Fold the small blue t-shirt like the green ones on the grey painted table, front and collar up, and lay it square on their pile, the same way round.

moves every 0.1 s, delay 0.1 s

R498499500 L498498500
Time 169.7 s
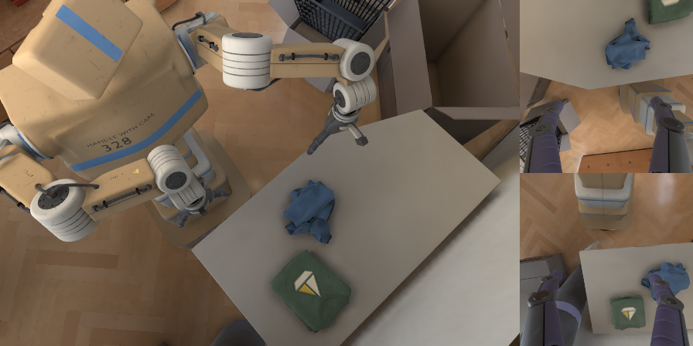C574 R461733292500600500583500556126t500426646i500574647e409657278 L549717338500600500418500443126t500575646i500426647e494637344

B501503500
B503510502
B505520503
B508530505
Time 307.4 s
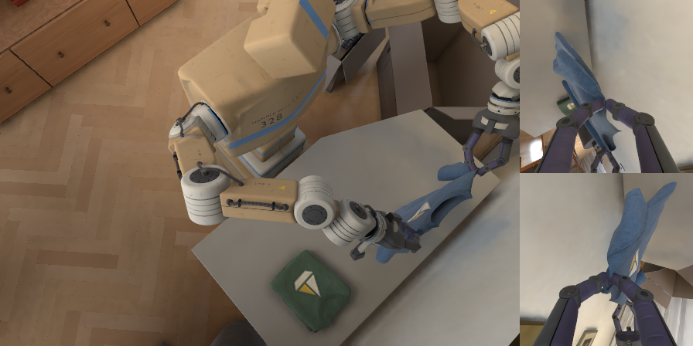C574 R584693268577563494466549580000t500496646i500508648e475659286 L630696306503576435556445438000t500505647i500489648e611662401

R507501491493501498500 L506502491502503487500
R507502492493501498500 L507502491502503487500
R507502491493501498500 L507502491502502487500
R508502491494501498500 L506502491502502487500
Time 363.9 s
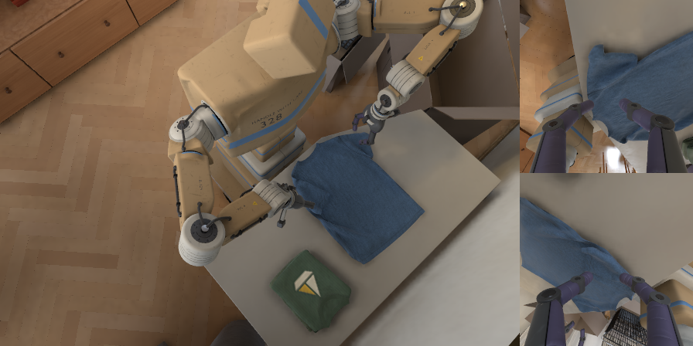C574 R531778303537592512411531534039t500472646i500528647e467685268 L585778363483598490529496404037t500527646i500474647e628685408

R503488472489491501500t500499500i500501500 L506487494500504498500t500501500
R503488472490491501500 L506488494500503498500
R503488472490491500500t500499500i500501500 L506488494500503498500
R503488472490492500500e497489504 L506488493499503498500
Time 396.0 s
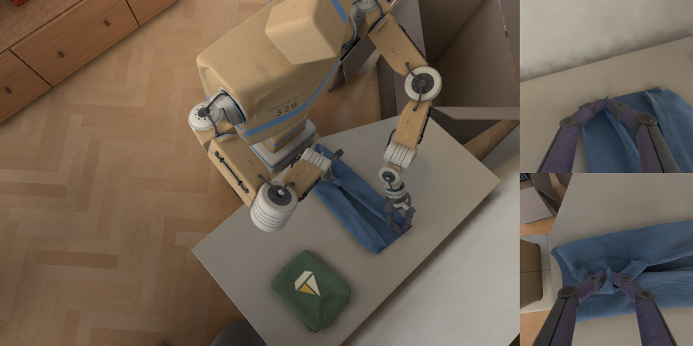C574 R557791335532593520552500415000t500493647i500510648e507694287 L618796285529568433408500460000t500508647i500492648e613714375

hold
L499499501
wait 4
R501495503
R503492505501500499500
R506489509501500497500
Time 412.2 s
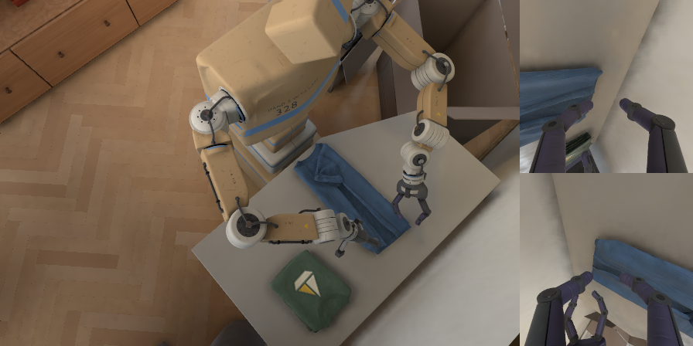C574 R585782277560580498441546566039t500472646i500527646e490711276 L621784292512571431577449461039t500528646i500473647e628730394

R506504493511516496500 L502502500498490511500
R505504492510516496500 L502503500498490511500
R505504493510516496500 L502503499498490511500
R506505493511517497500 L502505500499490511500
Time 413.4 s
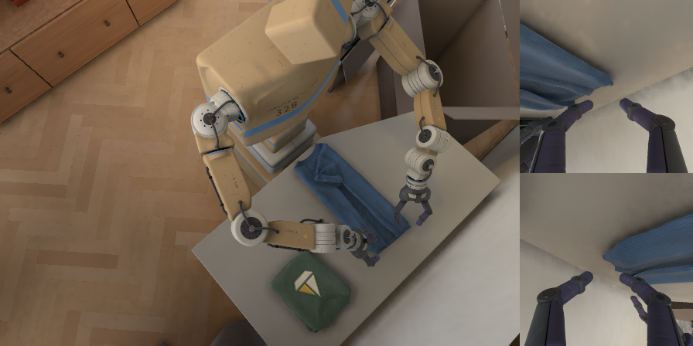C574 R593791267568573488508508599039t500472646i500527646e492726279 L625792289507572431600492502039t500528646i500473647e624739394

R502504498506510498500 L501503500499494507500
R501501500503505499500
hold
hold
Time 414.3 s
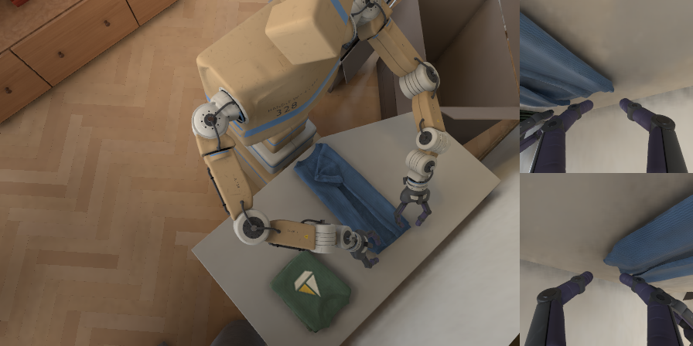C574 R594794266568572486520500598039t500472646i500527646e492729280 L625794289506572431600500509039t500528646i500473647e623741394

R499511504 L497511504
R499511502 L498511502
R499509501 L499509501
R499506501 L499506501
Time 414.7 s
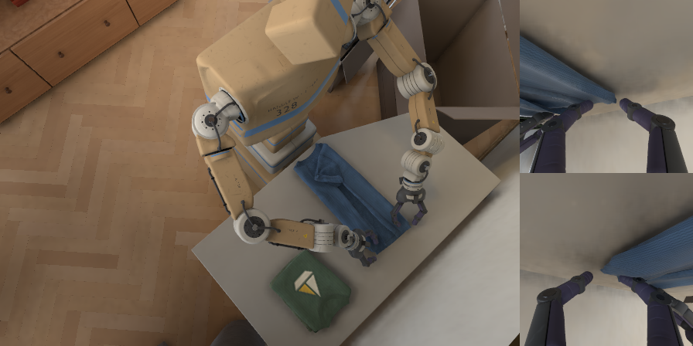C574 R594800267568572486520500598039t500472646i500528646e493732281 L624800290507572431600500510039t500528646i500473647e622744395

R499503501 L499502501
hold
hold
R499501502t500505500i500496501 L499500501t500494500i500504501
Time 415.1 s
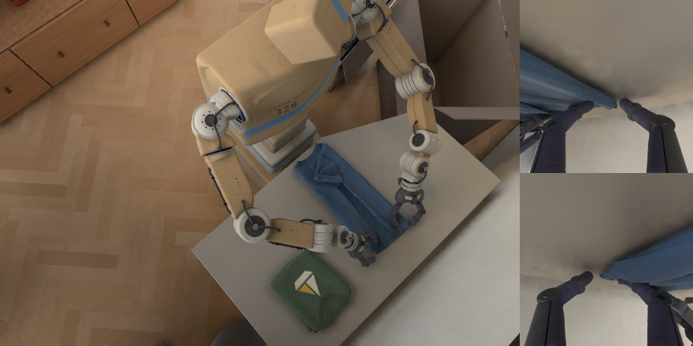C574 R594800267569571486520500598039t500472646i500528646e493733282 L624801290507572431599500510038t500528646i500473646e622744395

R499501503 L498500501
R499501503t500505500 L497500501t500494500i500504501
R499501503t500505500i500495500 L498501501t500494500i500505500
R500502503t500505500i500495500 L498501501t500494500i500505500
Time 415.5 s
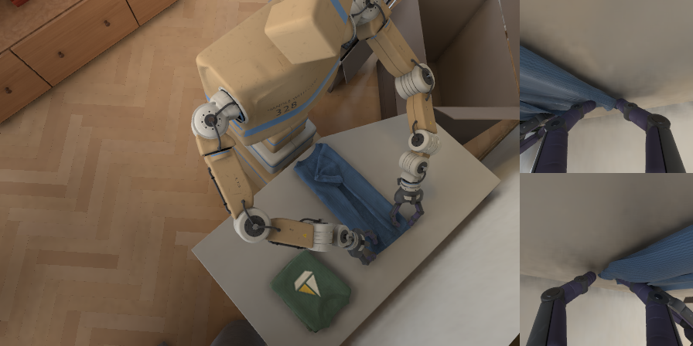C574 R594800268569571486520500598029t500478646i500524647e493733282 L623801290507572431600500510026t500520646i500478647e622744395

R500502503t500505500i500495500 L498501501t500494500i500505500
R499501503t500505500i500495500 L497501501t500494500i500505500
R499501503t500505500 L497501501t500494500i500505500
R499501503t500505500i500496500 Lt500494500i500505500
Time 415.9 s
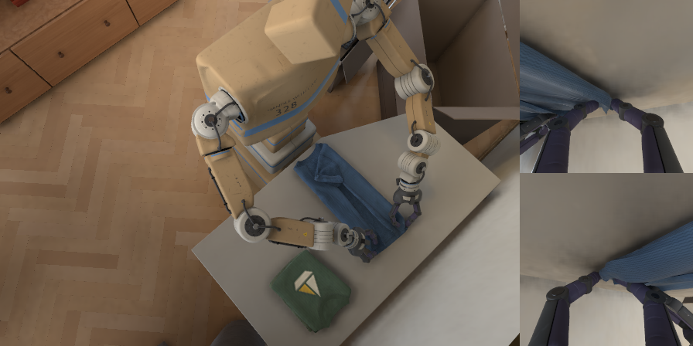C574 R595800269569571486520500598018t500484646i500519646e493733282 L622801290507572431600500510014t500513646i500482646e621744395

R499501503t500505500i500496500 L498501501t500494500i500505500
R499501503t500505500i500496501 L497501501t500494500i500499500
R499501503t500505500i500496501 L497501502t500494500
R499501503t500505500i500496500 L497500502t500494499i500498500
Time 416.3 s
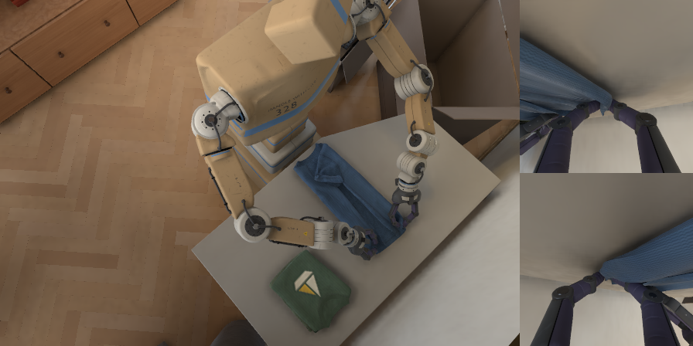C574 R595800270569571486520500598008t500490646i500515647e493733282 L621801290507572431599500510004t500506647i500485646e621744395

R499501503t500506500i500495500 L497500501t500496498i500505499
Rt500506500i500495500 L497500501t500489493i500518493
Rt500506499i500495500 Lt500482488i500529486
Rt500505499i500498500 Lt500479487i500531484
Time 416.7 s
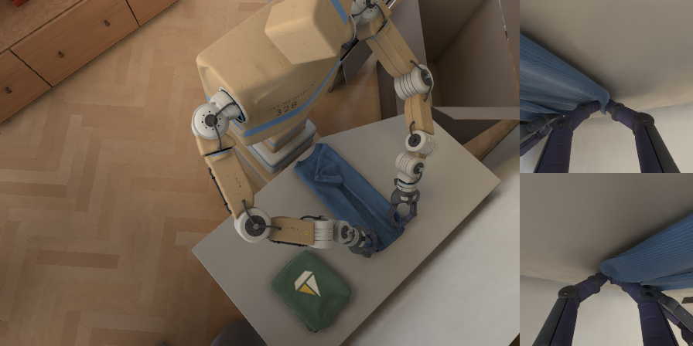C574 R595800271569571486520500598001t500495647i500513647e493733282 L621801290507572431599500510000t500504646i500486645e621745395

Rt500510495i500487495 Li500530484
Rt500518490i500475488
Rt500524485i500466480
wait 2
R499500501 L500498501
R498498501 L499496502
R498495501 L499494502
R499492501 L499491502
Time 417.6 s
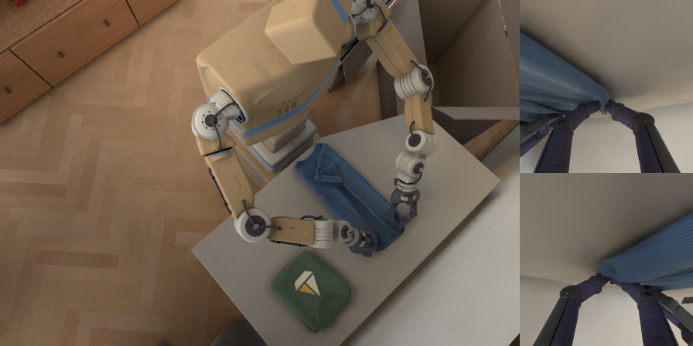C574 R595800271568572486520500598000t500497646i500512646e493733282 L620800290507572431599500510000t500503645i500487645e621744395

R499490502 L499490501
R499490502 L499490502500501500500
R499492501 L499492502
R499494501500500501500 L499493501
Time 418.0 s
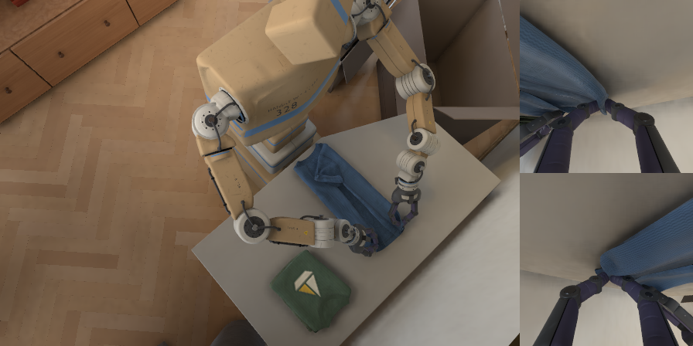C574 R595797271568572486520500598000t500497646i500512647e493731281 L620797290507572431600500509000t500503645i500487645e622743395

R499496501
hold
R499498501
hold
Rt500522486i500467481
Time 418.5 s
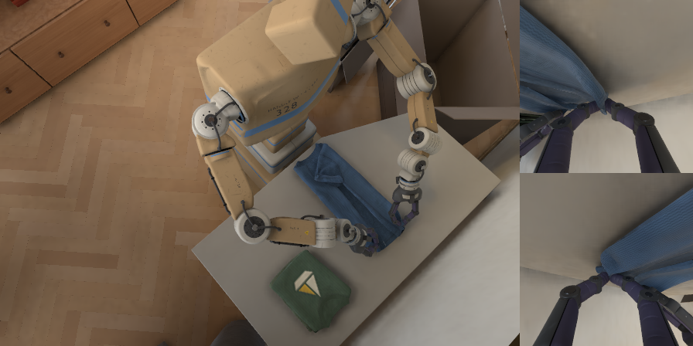C574 R595796271568572486520500598000t500497646i500512647e493731281 L620796290507572431600500509000t500503645i500487645e623743395

R499498501500501499500t500514491i500475487
R499498501500502499500t500501497i500488496
R498498500t500482500i500511500
R498498500500502500500t500490500i500503500
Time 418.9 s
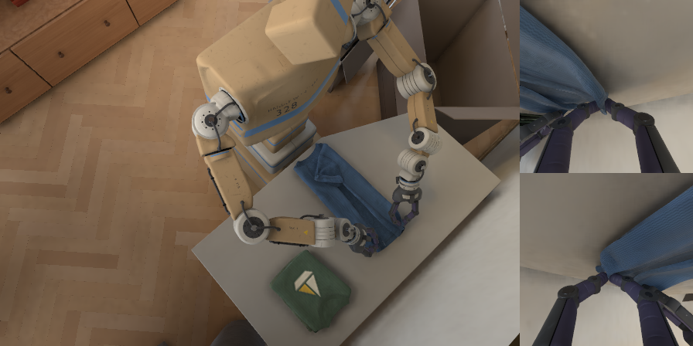C574 R594796271568572485522500598002t500492646i500510646e492731281 L620796290506572431600500509000t500503645i500487645e623743395

R498497500500503500500t500479500i500517501
R498497500500504500500t500485500i500514501
R498498500500503500500
R497498500500503500500t500496500
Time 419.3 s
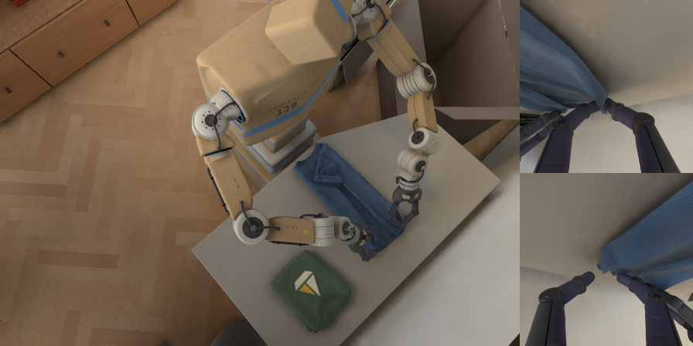C574 R594796270567572482526500597039t500471646i500527647e492731281 L620796290506572431600500509000t500503645i500487645e623743395

R497498500500503500500
R498498500500503500500
R498498500500503500500
R498498500
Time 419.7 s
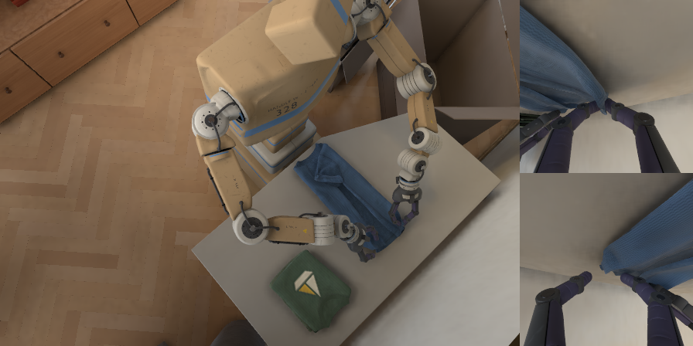C574 R593795270566572479530500595042t500470646i500529647e492731281 L620796290507572431600500509000t500503645i500487645e623743395

R497498500500502500500
R497498500500502500500
R498499500500502500500
R498499500
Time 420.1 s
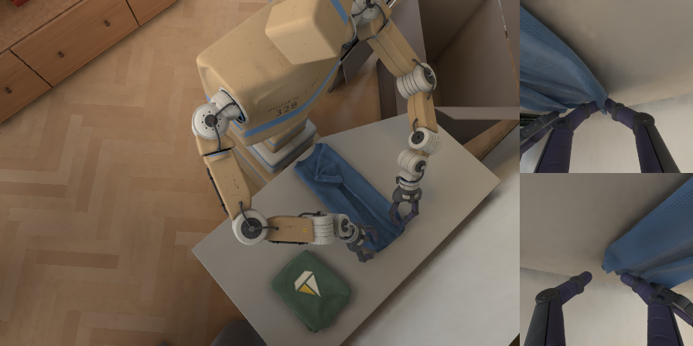C574 R592795269566572477533500594042t500470646i500529647e491732281 L620796290507572431600500509000t500503645i500487645e623743395

R499498501500501500500
R499498501
hold
hold
R500500502500501500500
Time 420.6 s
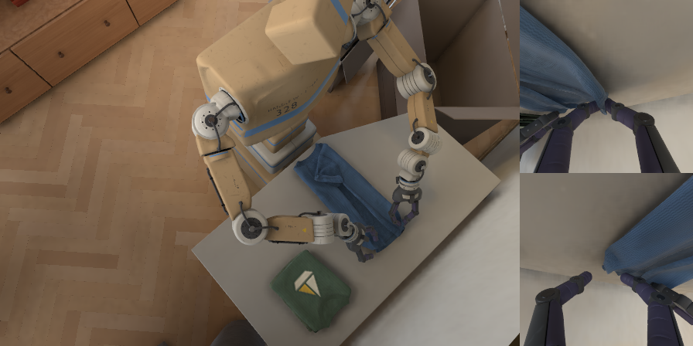C574 R592795269565572477534500594042t500470646i500529647e491732281 L620796290507572431600500509000t500503645i500487645e623743395

R501502504499502500500t500499500i500501500
R502504506499504499500
R502506507500505499500
R501508505500504500500
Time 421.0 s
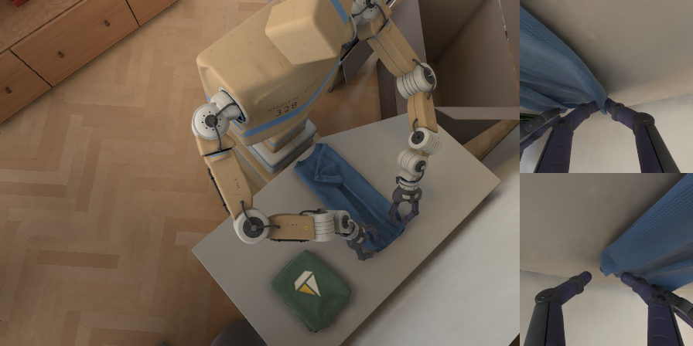C574 R593797271565572473538500592043t500470646i500530647e493734282 L620796290507572431600500509000t500503645i500487645e623743395

R500509503
R499508501
R499505500
hold
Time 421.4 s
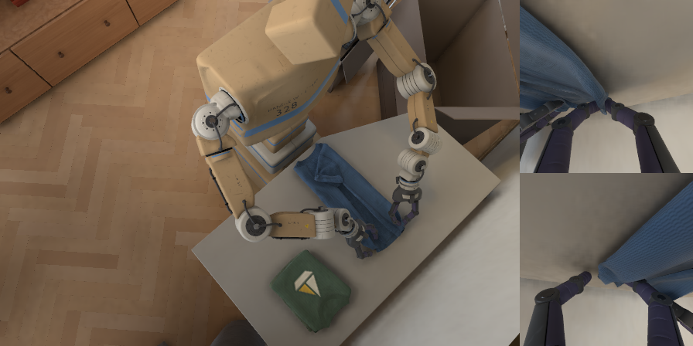C574 R593800271564571472540500592044t500469646i500530647e494735283 L620796290507572431600500509000t500503645i500487645e623743395

Ri500501500
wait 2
R499501501t500505500i500496500
R499501502
R500501503t500505500
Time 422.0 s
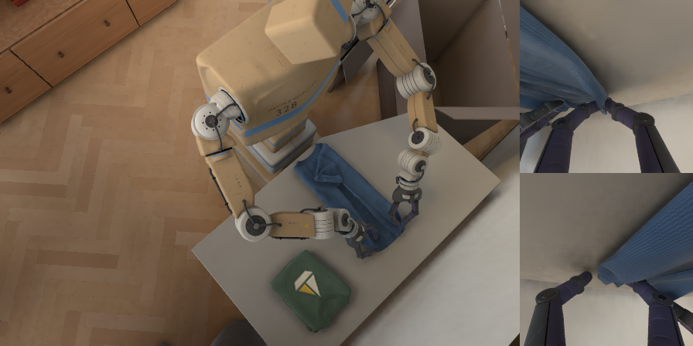C574 R593800272564571473540499592038t500473646i500528646e494736283 L620796290506572431600500509000t500503645i500487645e622743395

R500501503t500505500i500496501
R499501503t500505500i500496501
R499501503t500505500
Rt500505500i500496500
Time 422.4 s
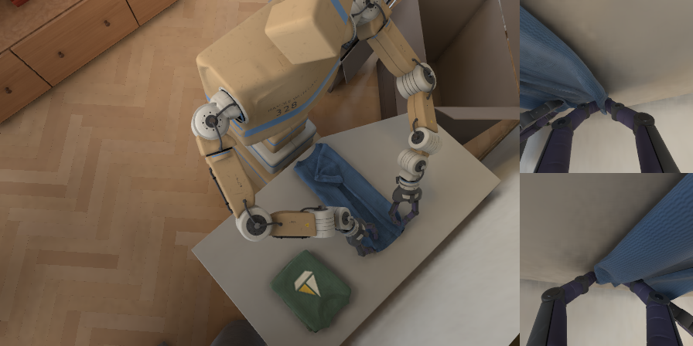C574 R594800273564571473540499592028t500479646i500524646e494736283 L620796290506572431600500509000t500503645i500487645e622743395

R499502502t500505500i500496500
R500501503t500505500i500496500
Rt500505500i500496500
R499501502t500505500i500496501
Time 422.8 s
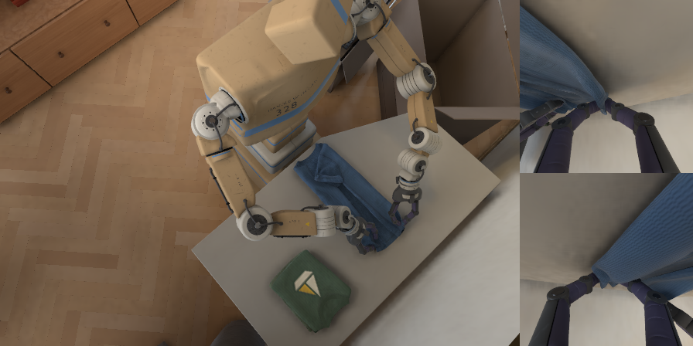C574 R594801274564571472540500592018t500485646i500520646e495736284 L620796290506572431600500509000t500503645i500487645e622743395

R499501503t500505500
R500501503t500505500i500496500
R500502503t500505500i500495500
Rt500505500e505498502
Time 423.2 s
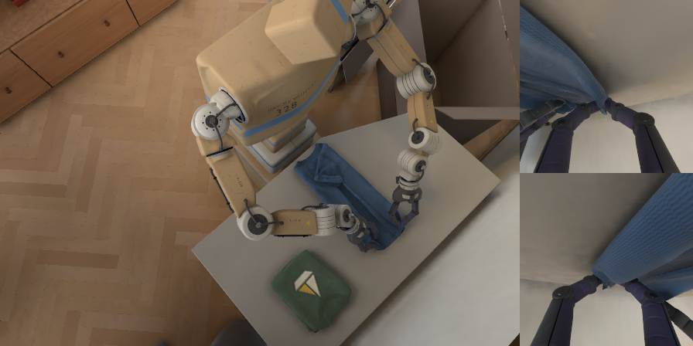C574 R595800275564571472540500592009t500491646i500517646e495736284 L620796290506572431600500509000t500503645i500487645e622743395

R499501503t500506500i500496501
Rt500506500i500496501
R499502501t500507499i500495500
Rt500503499i500494500
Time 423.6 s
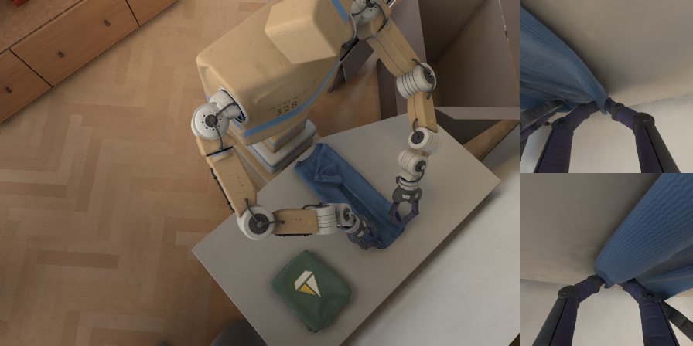C574 R595800275564571472540500592004t500494648i500515647e495735284 L620796290506572431600500509000t500503645i500487645e622743395

Rt500511495i500487495
Rt500519490i500475488
Rt500525485i500466481
Ri500467481
hold
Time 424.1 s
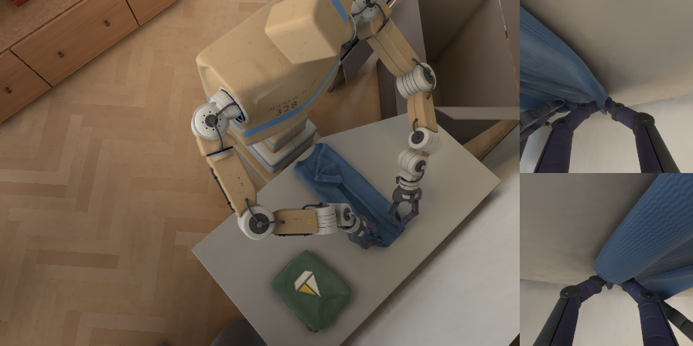C574 R595800275564571472540500592000t500497646i500513647e496735284 L620796290506572431600500509000t500503645i500487645e622743395

hold
R499495501499499501500 L498494501500501500500
R498487502499497501500 L497489501500503500500
R498477504500495501500 L495481502499505500500
R496470507500493501500 L493476504500506501500
R494467508500490501500 L492471507500508501500
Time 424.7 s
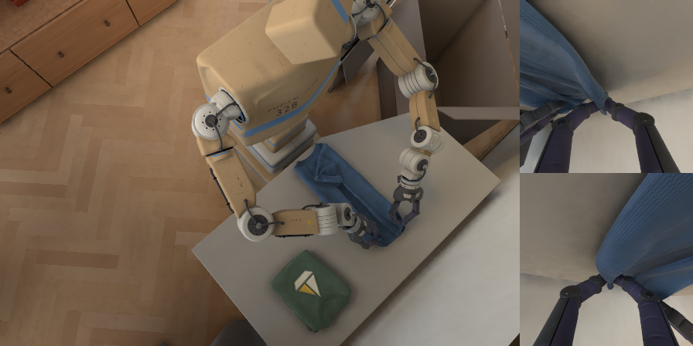C574 R595796276565572475536500593000t500497647i500513647e495733283 L619793290504572431600500505000t500503645i500487645e624741395

R492469508500487501500 L492470509500511500500
R490471508500486500500 L492470512500513500500
R488474509500486500500 L490471513500513500500
R486475510500486500500 L489471515500513500500
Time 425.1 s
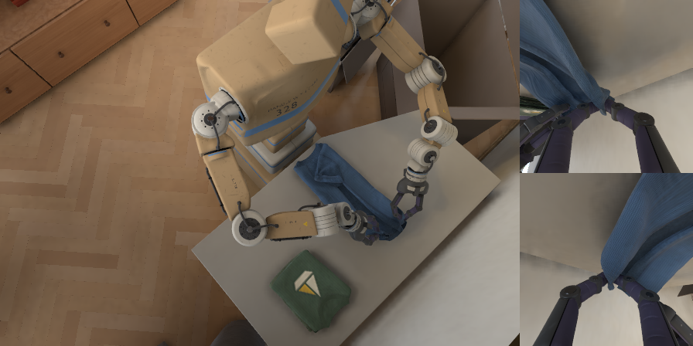C574 R591783280568572487518501598000t500497646i500513647e489725278 L616780294492572431599500489000t500503645i500487645e629735397

R486476512501485500500 L487473517500513500500
R485477513501484500500 L487474518500514501500
R484479514500484501500 L486477519501514501500
R484480515500484500500 L485477520500514500500
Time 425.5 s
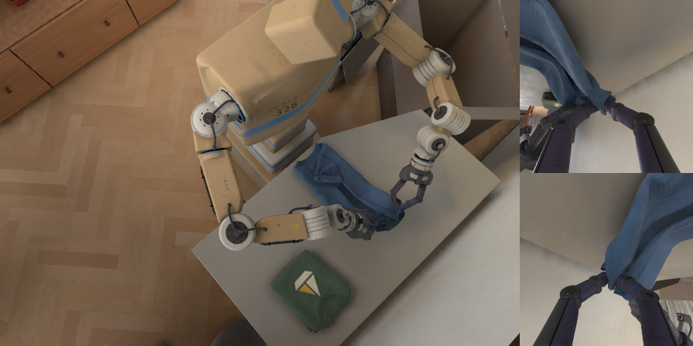C574 R586773285569572502496500600000t500497646i500513647e482719275 L610769301479571433595500470000t500503645i500487645e633730400

R483483516500485500500e490488496 L483479521500514500500t500480488
R482484517500485500500e489488496 L482482522500515500500e507487506
R481486518501484501500 L481485523500515500500e509483508
R481489519501485501500 L480487523500514501500e508485509
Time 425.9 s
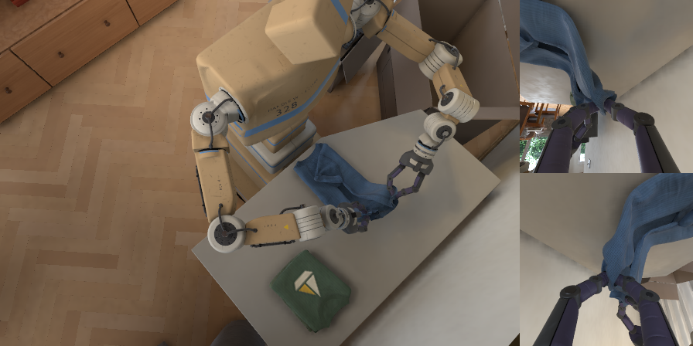C574 R579766292567572517475501597000t500497646i500513647e477715273 L603761310467572439588499452000t500503645i500487645e636725404

R481490520500486500500 L480489524501513501500e507487509
R480491521500486500500 L479491524501513500500e506488509
R481493520501486501500 L479492523500512500500e506487510
R485495517501489500500 L482494519500510500500
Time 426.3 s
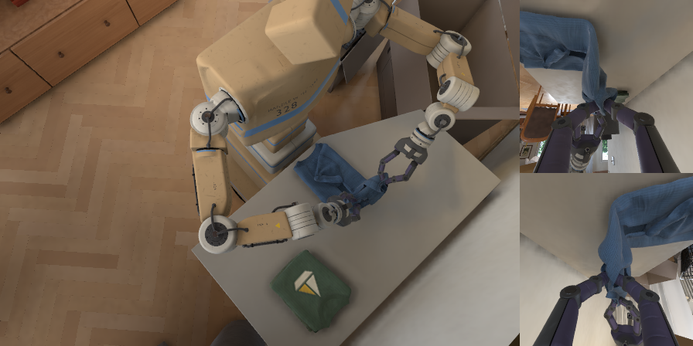C574 R571763301562572530456500590000t500497646i500513647e473713273 L595757320456572446577500436000t500503645i500487645e639719409

R489497513500492500500 L487496515500507501500
R493498507 L493498509500504501500
R498498503500498500500 L498499504500502500500
L499499501
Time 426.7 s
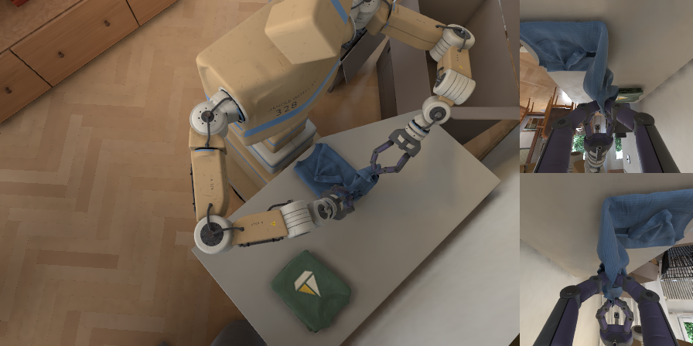C574 R567762305559572536447500585000t500497646i500513647e472712273 L591756326451571450572500430000t500503645i500487645e640719410

hold
R499499501
hold
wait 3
R495499504500497500500 L496499506500502500500
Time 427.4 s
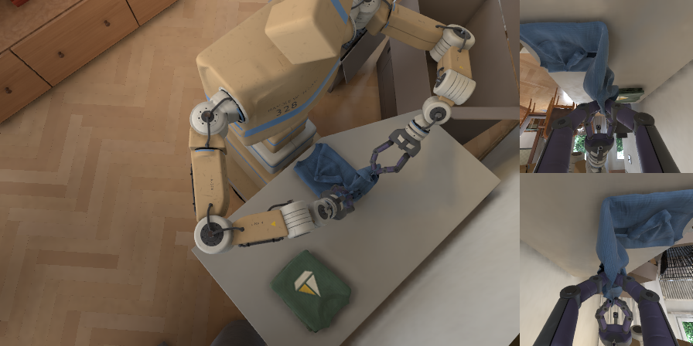C574 R567762305558572537447500585000t500497646i500513647e472712273 L591756325451572450571500430000t500503645i500487645e640719410

R491499509500494500500 L491500512500505500500
R486501514500490500500 L486503518500509500500
R482502517500487500500 L483505521500512500500
R480504518500485500500 L481506523500514500500
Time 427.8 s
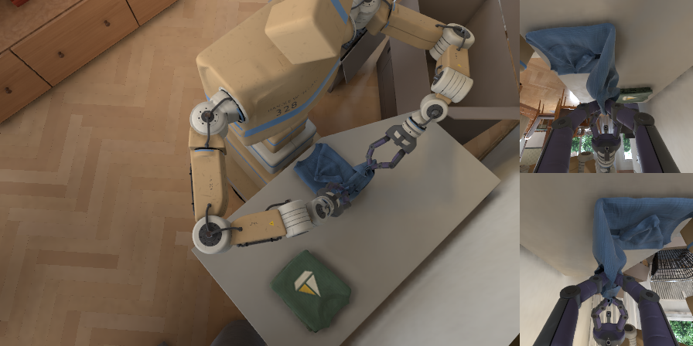C574 R562763311553572544436500577000t500497646i500513647e470713272 L586758332446572456563500422000t500503645i500487645e641720412

R481506518500485500500 L482507523500514500500
R481508518501485500500 L482510523501514500500
R482509517501485500500 L482512522501514500500
R483512517500484500500 L483514521500514500500
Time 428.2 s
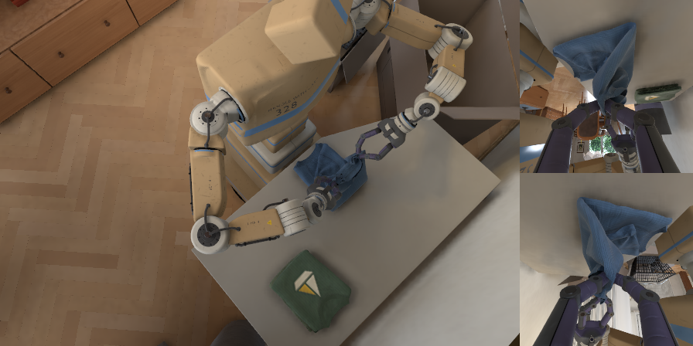C574 R554767318543572555421500562000t500497646i500513647e470714272 L579762342438572468546500411000t500503645i500487645e641722413

R484514516500484500500 L484516520500514500500
R485517515500485501500 L485519519500514500500
R486518515500485501500 L486520517500514500500
R488519514500484500500 L487521516500514500500e497505494
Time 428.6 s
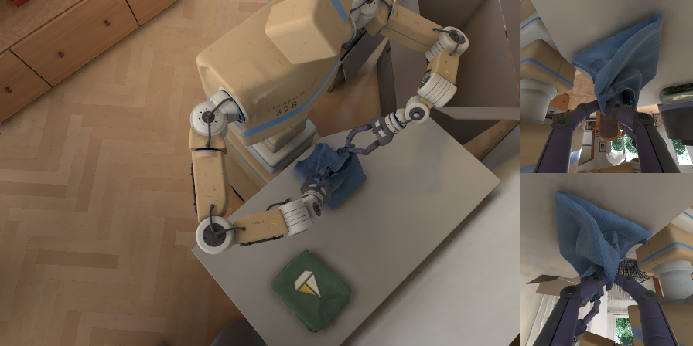C574 R548774325529572563409499542000t500497646i500513647e473716273 L573770350433572481528500404000t500503645i500486645e640726412

R489520513500484500500 L487522515500514500500e498499493
R489520512500484500500 L488523514500514500500
R490520511500484500500 L489523512500514500500
R492518509499486500500 L490520509500512500500
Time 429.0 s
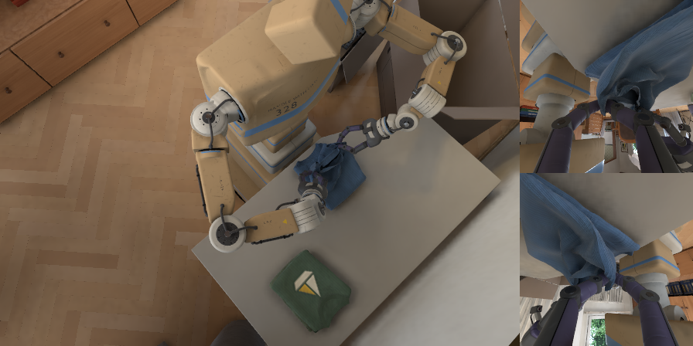C574 R543783330514572568402500520000t500497646i500513647e480719274 L568780356430572495507500400000t500503645i500486645e638727409

R495513507499490500500 L494515506500509499500
R498506504 L497507504500505499500
R499501501500498500500
R499499500
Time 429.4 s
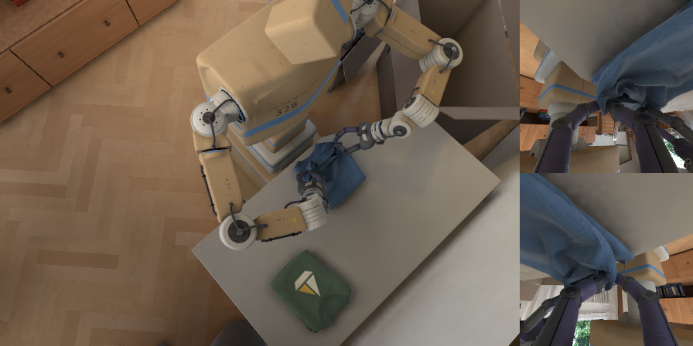C574 R542787331507572569401500511000t500497646i500513647e484720275 L566785358431572501499500400000t500503645i500486645e636729406

hold
hold
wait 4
R498500502498500498500 L498501502498500498500
R497502503496500496500 L497504503495500496500
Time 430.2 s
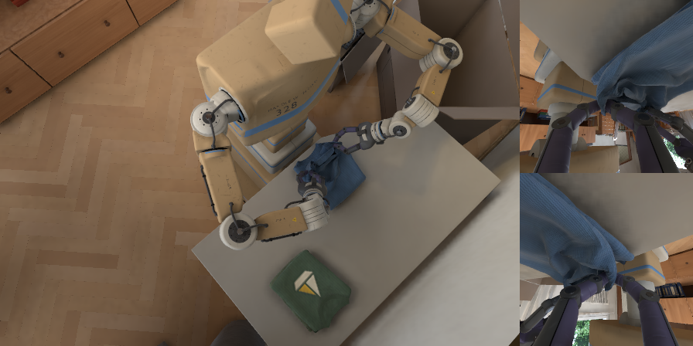C574 R542787331507572569401500511000t500497646i500513647e484720275 L566785357431572501499500400000t500503645i500486645e636729406

R497505504493500493500 L495506504492500494500
R496507505491500491500 L495508505491501493500
R495507505490499490500e491501498 L494509505490501492500
R496506505490499490500e491499498 L495509504489501491500
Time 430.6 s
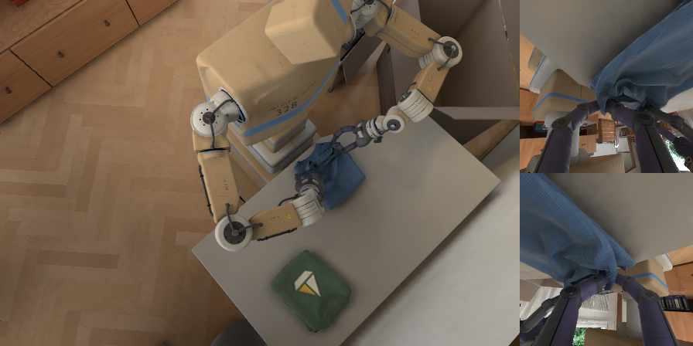C574 R541790333515578561401511510000t500497646i500513647e480721274 L565788359437577493497489401000t500503645i500487645e637731409

R496507505490500490500 L495509504489500491500
R496507505491500491500 L495510504490500492500
R497505504493500492500 L496508503491500493500
R498503503495500494500 L497505502493501495500
